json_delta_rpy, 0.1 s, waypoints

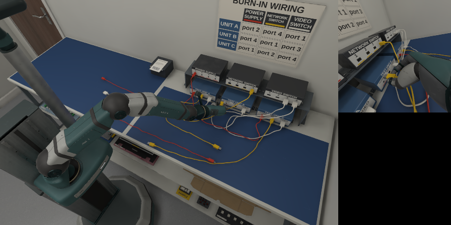R 483 678 951, -11 85 -52, 99 10 -5, 3, tips 15 34 123, 16 60 124, 7 45 63. Base. Camera 684 -36 1819, -38 49 -78, 86 51 -10

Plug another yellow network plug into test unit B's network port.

{"arm": {"position": {"x": 53.0, "y": 12.6, "z": -16.8}, "rotation": {"roll": -0.7, "pitch": -0.1, "yaw": -2.5}, "grip": 0.00, "thumb": {"thumb_x": 0.8, "thumb_y": 12.9, "thumb_z": -4.2}, "index": {"index_x": 1.6, "index_y": -12.7, "index_z": -4.3}, "middle": {"middle_x": 0.0, "middle_y": 0.0, "middle_z": -0.1}}}
